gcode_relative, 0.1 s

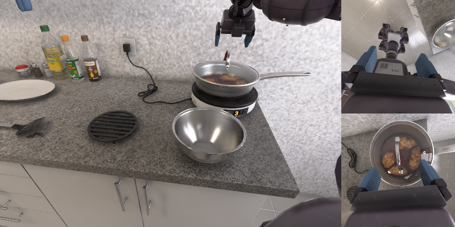R 604 -638 1183, 35 -35 -87, -70 -71 0, 94. L 459 -9 1334, 0 0 -100, 0 -100 0, 94. Camera 190 -53 1342, 65 -49 -58, -60 -80 0

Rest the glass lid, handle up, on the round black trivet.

T1 G91 G1 X4.2 Y-4.5 Z-8.0 A0.0 B0.0 C0.0 S54.0
